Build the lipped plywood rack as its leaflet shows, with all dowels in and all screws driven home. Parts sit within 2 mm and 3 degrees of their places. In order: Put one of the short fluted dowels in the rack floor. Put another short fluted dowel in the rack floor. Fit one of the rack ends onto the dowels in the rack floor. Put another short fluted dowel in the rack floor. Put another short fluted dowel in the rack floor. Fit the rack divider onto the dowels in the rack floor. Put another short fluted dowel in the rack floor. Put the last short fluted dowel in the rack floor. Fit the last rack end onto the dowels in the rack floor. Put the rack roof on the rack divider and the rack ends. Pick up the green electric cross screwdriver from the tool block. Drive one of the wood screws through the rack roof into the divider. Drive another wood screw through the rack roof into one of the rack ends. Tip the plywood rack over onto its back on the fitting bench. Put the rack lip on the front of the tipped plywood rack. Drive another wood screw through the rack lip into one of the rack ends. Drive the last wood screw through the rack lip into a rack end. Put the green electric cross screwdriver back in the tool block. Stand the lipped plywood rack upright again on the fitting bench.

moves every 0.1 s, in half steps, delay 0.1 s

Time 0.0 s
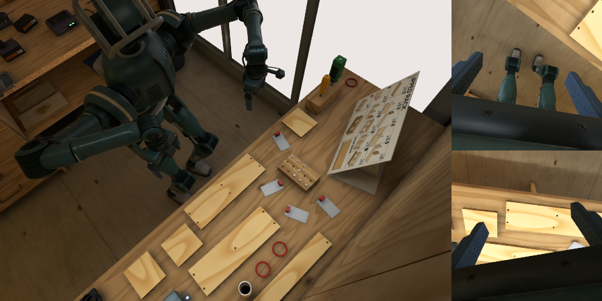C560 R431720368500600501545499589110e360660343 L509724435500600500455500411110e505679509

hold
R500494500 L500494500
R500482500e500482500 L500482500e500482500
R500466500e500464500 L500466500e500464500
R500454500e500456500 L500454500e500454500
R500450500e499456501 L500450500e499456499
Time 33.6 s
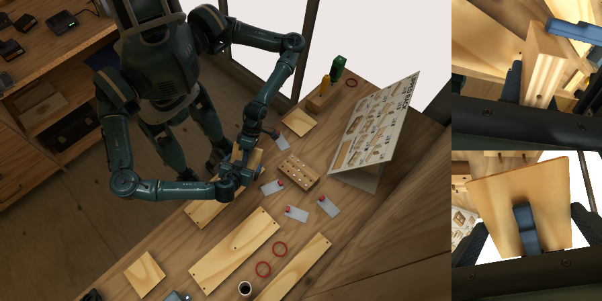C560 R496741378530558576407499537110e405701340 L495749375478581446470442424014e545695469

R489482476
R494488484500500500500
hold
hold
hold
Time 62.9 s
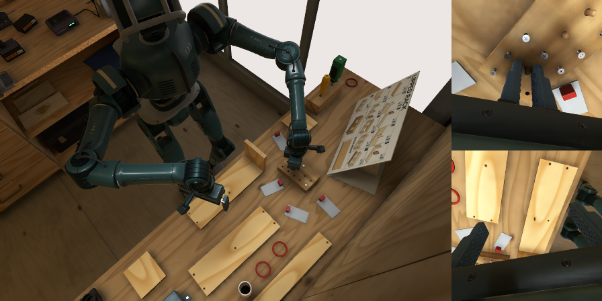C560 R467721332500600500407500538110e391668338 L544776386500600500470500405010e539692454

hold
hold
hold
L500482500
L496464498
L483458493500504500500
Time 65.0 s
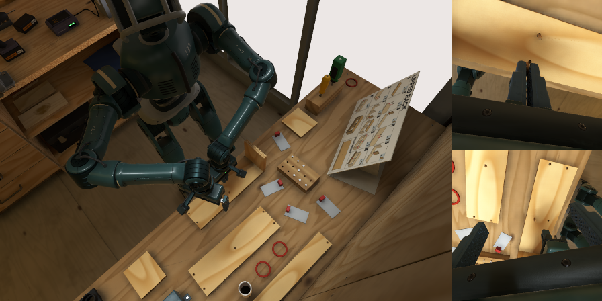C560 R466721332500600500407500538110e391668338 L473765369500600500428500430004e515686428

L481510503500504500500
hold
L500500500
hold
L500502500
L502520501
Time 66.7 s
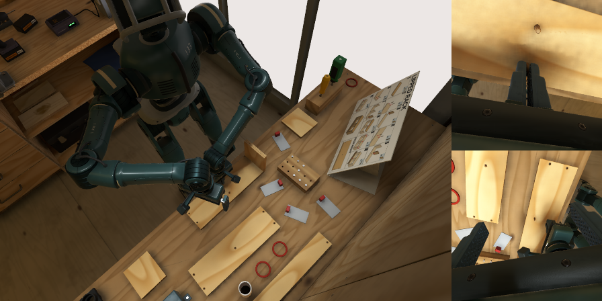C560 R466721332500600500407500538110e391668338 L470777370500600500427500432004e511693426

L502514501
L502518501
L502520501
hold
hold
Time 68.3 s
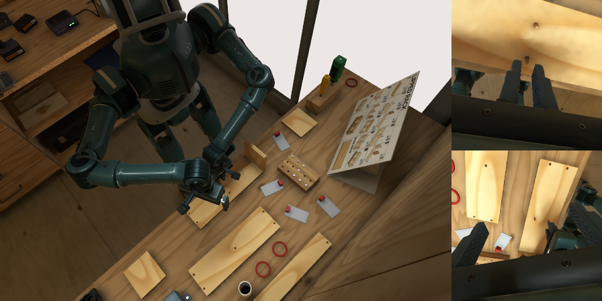C560 R466721332500600500407500538110e391668338 L470769370500600500427500432016e513689426

hold
hold
L511488509500500500540
L526472522500500500540
L543452536500502500540
L554438547502502501540
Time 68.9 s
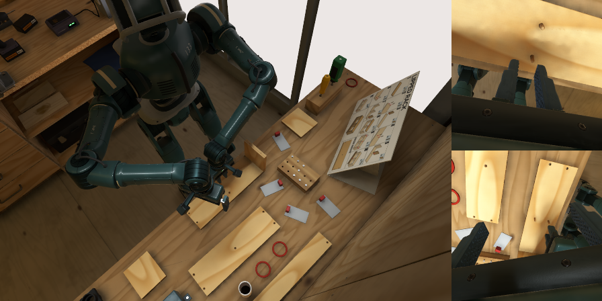C560 R466721332500600500407500538110e391668338 L473766372500600500427500432027e516686428

L564430553502500501540
L571430558500500500540
L578436566500502500540e561452580
L585450571502502501540e559462590
L590470575502502501538e553478594
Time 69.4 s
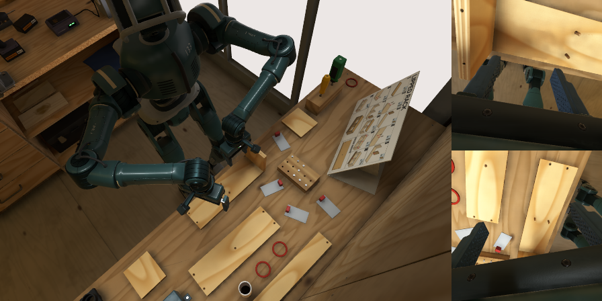C560 R466721332500600500407500538110e391668338 L491749387500600499426500433072e533674446

L593486577
L595494577
L595500579
L593502578502502501500
L593502577e515504602
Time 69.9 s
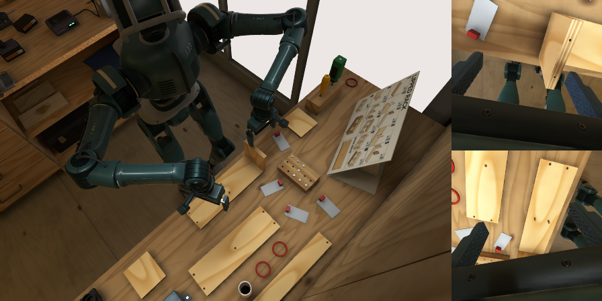C560 R467721332500600500407500538110e391668338 L516744407500600499425499434110e546672474

L592512576e508506595
L591526573
L586548569501502498500
L577566563
L571578558
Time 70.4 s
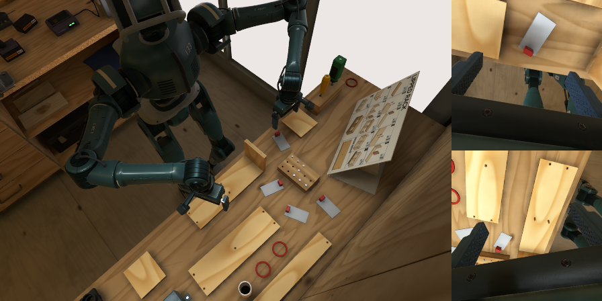C560 R466721332500600500407500538110e391667338 L540750427500600500424500435110e548676499

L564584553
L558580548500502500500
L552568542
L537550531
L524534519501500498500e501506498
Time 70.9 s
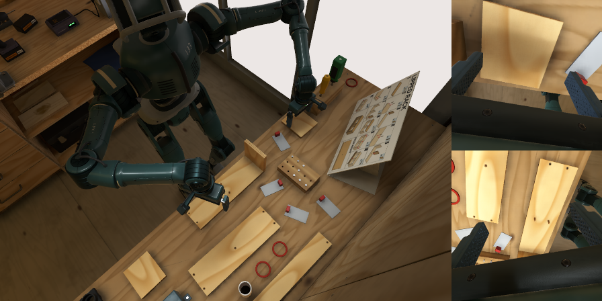C560 R467721332500600500407500538110e391667338 L557771441499600500423499436110e547684508

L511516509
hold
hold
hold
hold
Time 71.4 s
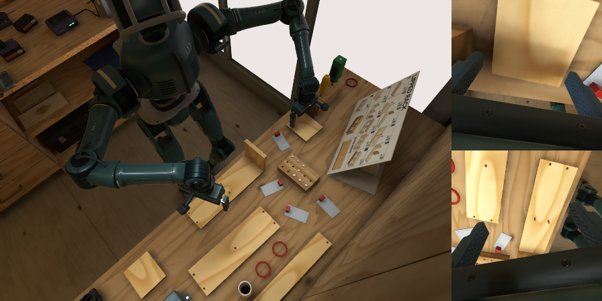C560 R466721332500600500407500538110e391668338 L560775444500600500423500436110e547685509

L508500486
L518500473
L525500461
L527498457
L520498463
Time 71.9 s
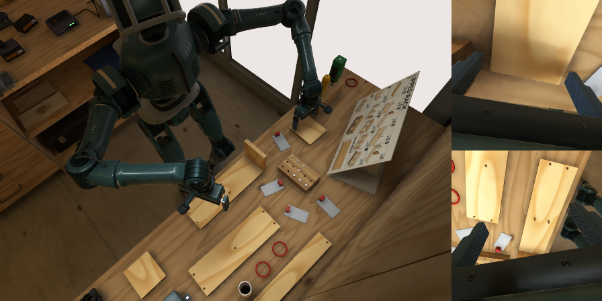C560 R467721332500600500407500538110e391668338 L563775439500600500423500436110e548686503

L515500474498502499500
L508500486
hold
hold
L504504502498500504500
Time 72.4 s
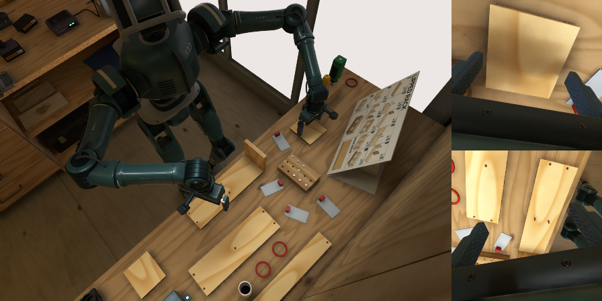C560 R467721332500600500407500538110e391668338 L567775433500600500422500437110e549686497

L506508502495498507500
L506510502494498508500
L505510504495500507500
L502512501
L500516500
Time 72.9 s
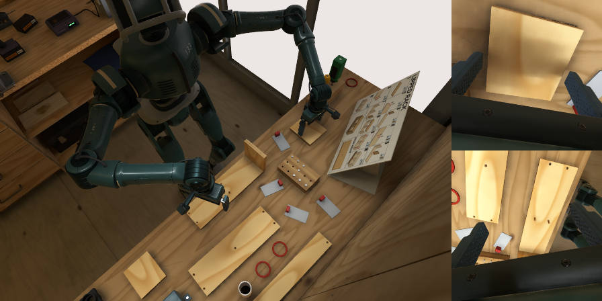C560 R467721332500600500407500538110e391668338 L568777433495600496423494437110e549688498

L498516499
L500512500
L499506497
L495502496
L495500496501500498500
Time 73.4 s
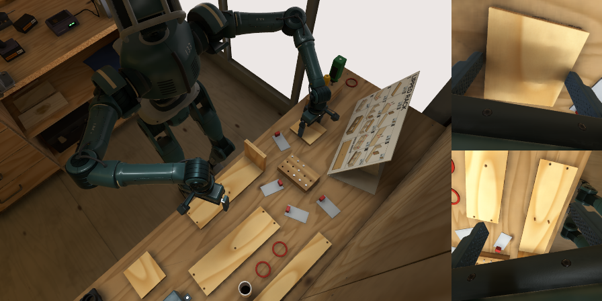C560 R467721332500600500407500538110e391668338 L568781433495600496423493437110e549690497

L497502497502500496500
L499504497505500493500
L500504500508500492500
L502508501505500493500
L502512501
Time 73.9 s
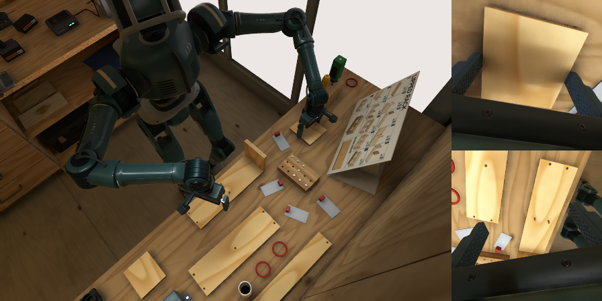C560 R466721332500600500407500538110e391668338 L567781432499600499423499437110e549689495

L499514502
L499512502
L499512502
hold
L500504500
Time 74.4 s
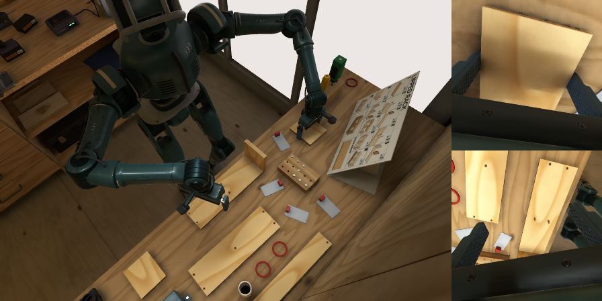C560 R466721332500600500407500538110e391668338 L567783433500600500423500436110e549690495

hold
L500502500502500501490
L500502500502500501490
L500502500500500500490
hold
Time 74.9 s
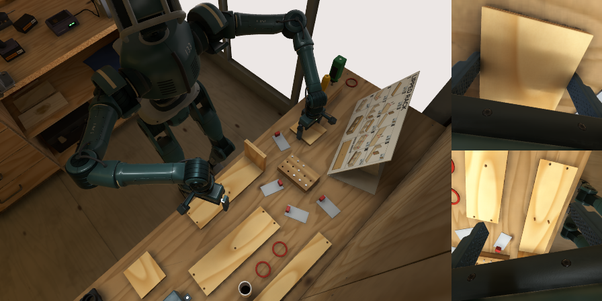C560 R466721332500600500407500538110e391668338 L567784433500600500423500436109e549690494

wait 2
R503498503501492498460 L500482500e501482503
R506496507502484494460 L498460499e501476513
R508492512505476489460 L489442489496504500500e500474520
R510488517506466485460 L473438476491510501500
R514484523508456482460 L449438452482520501500
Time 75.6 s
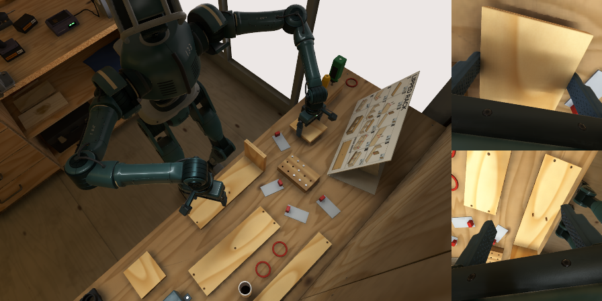C560 R468720334506600503403505524082e390669338 L565775431500600498421499438109e549686497

R517484527509448480460 L426442434474528500500
R520482530510442476465 L415444425470532500500
R520478535511436474500 L411442423470532500500
R519478536512434472500 L409440422470532500500e501484487
R519478536512434472500 L410440420467534501500e500486478
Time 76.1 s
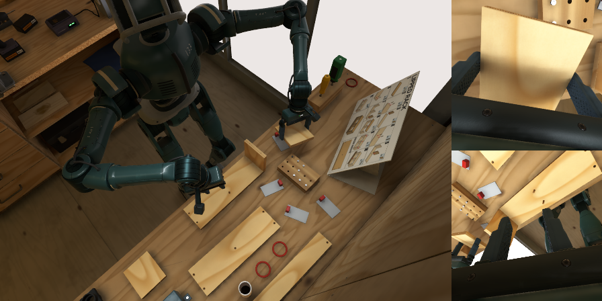C560 R473715342521596519407526474037e387672337 L544759413496596474408486463109e549683499

R517478536512434472500 L409440422467534501500
R517478536511434474500 L410442425470532500500
R516478533510440476500 L411438423470532500500
R512482529509448478500e522508499 L408440424468532499500
R510486524508456482500e520506500 L406442425467532497500
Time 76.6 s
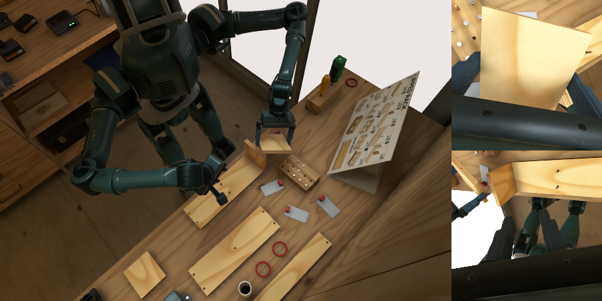C560 R477709352525587544445549433034e390677336 L520743392484585450402480498109e549680491

R507488518506466485500e517504501 L405444427467530497500
R505492513505476489500 L404448429466526494500
R503494508503484493500 L403450431465524490500
R500498504 L409456438465522490500
R499500502500498500500 L421462445469518491500
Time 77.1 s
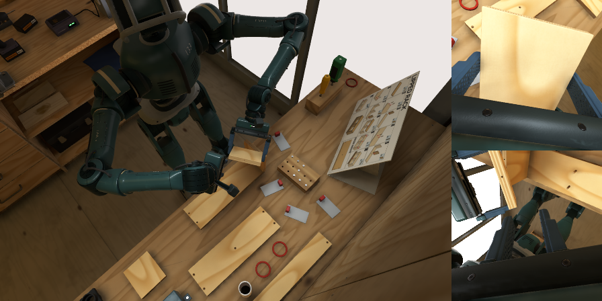C560 R479706355522582554470558424034e394678336 L494728373474567431404491528109e547679476

L443470461479514493500
L464480476486508496500
L483490489492504499500
hold
hold
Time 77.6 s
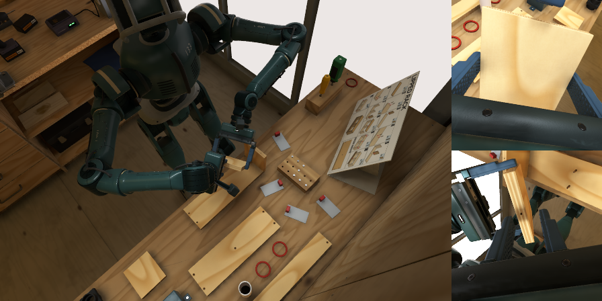C560 R479706356521582553470558424034e394678337 L482722365469557424407500537109e545682466

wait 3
L502500501
hold
hold
L500500500
hold
R501500503
R508510512 L500500500
R517522527
R519542536
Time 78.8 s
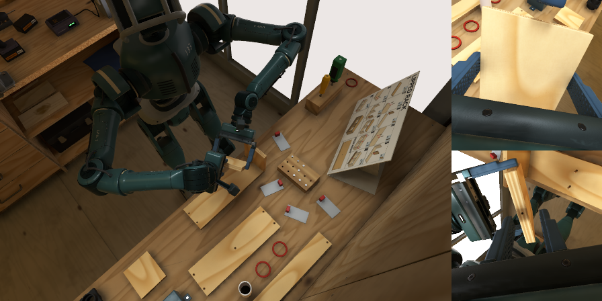C560 R480708357521582553469558424034e395679337 L483723365469557424407500537109e545682466

R518556540
R518562540
R516560539
R513548531
R508532521
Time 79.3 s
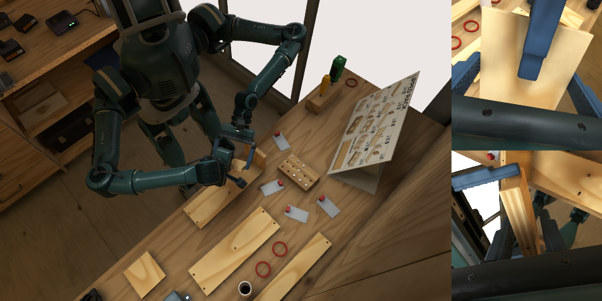C560 R484721367521582553469558424034e398684337 L483723365469557424407500537109e545682466

R504516510
R501504503
hold
R500498500500500500466
hold
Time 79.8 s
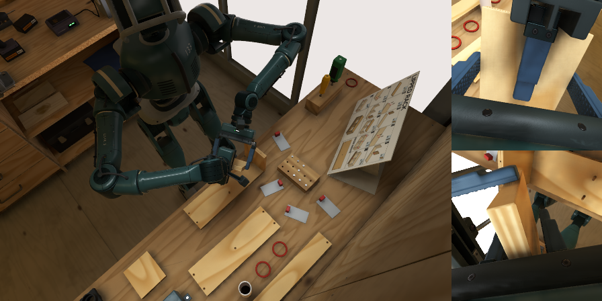C560 R485726370521582554469558424034e399686337 L483723365469557424407500537109e545682466

hold
hold
hold
R500500500
hold
hold
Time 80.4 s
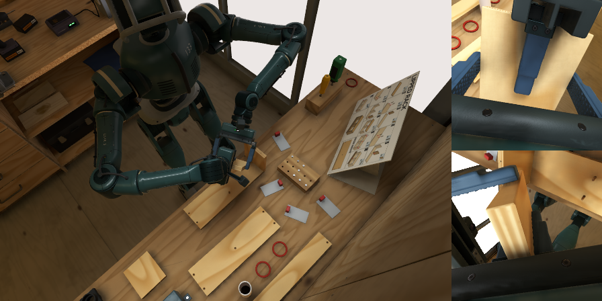C560 R485725370521582554470558424014e399686337 L483723365469557424407500538109e545682466

L501500498501500498514
hold
L502496505
L506488516
L511480526
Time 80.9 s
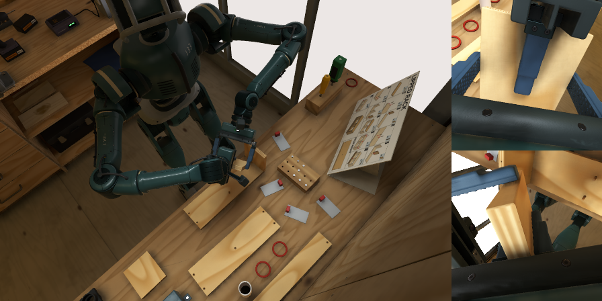C560 R486725370521581554470558424014e399686337 L483722366469558424407500538110e545681467

L514474534
L515472537
L511476531
L506486518
hold
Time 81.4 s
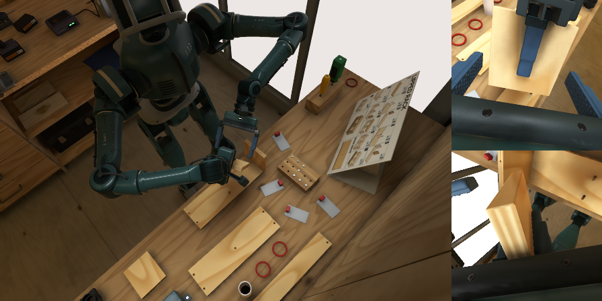C560 R485726370521582554469558424014e398686337 L486717373469558424407500538110e547678475

hold
hold
R498510499495504502500 L504502510505500498500e501484507
R496524498489510506500 L510502524513500495500e500472511
R492542499484514513500 L512504538521498492500e497464512
R490556498479520515500 L515506552529498488500
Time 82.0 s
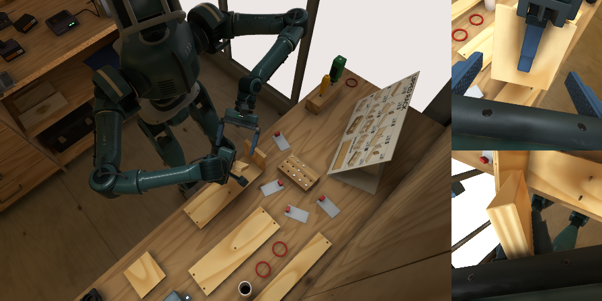C560 R485728370521584549466554423014e398686337 L487717376470561427407500538110e547675477

R487570499470526520500 L520508570539500486500
R483582499466530523500 L524508582546500483500
R483586499466530525500 L527506594554500480500
R484582497466528523500 L531506602557500479500e488456508
R486568498472524521500 L528506597554500480500e489458506
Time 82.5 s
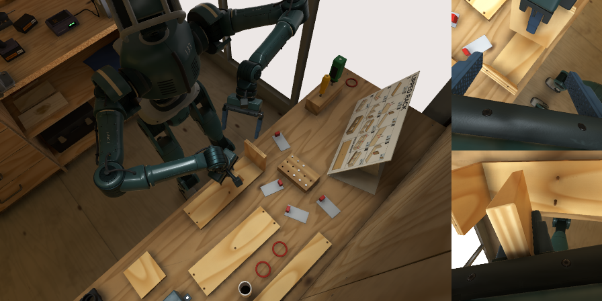C560 R481748369512597521439524424014e403685338 L493719395482587455407500537110e546663481

R487552499478520517500 L526504587549500482500e489466500
R490536498485514511500 L520502571539500484500e491476496
R494524499489510506500 L517502557531500487500e493484495
R497512501 L511502540523500492500e495488496
L509500525515500495500
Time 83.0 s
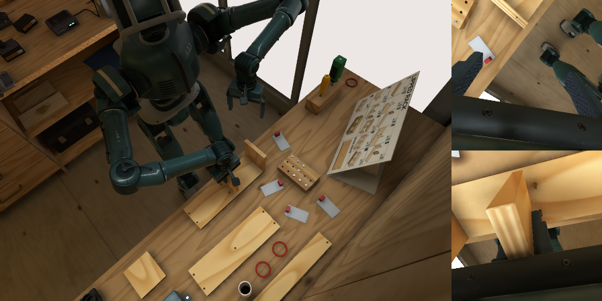C560 R478761368501600500426501433014e411687340 L500719417497600492407500537110e543656482

L503500512508500497500
L501500503
hold
L500500500
R496500498
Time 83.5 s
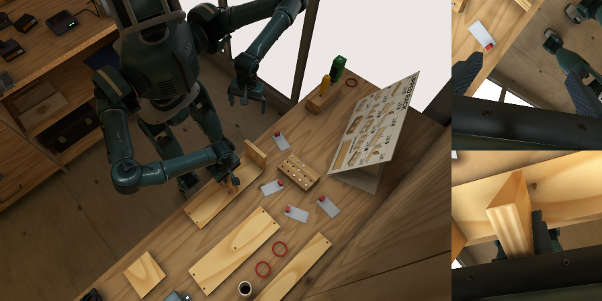C560 R478762369501600500425500433014e411687340 L501719420500600500407500537110e543655482

R488504488499498502500
R478508480
R481512483
R491516492
R499518497
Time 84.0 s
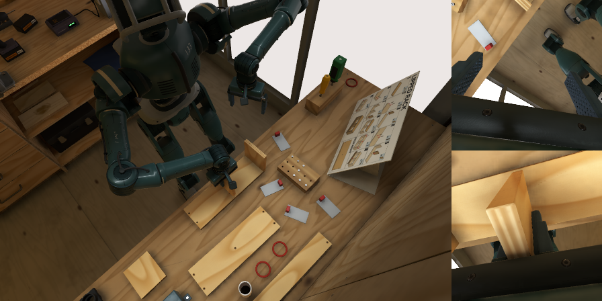C560 R475764366500600500426500433014e408688339 L501719420500600500407500537110e543655482

R500518500
R498520499500500500500
R498524499e504506502
R498522499e504506502
Re504508502
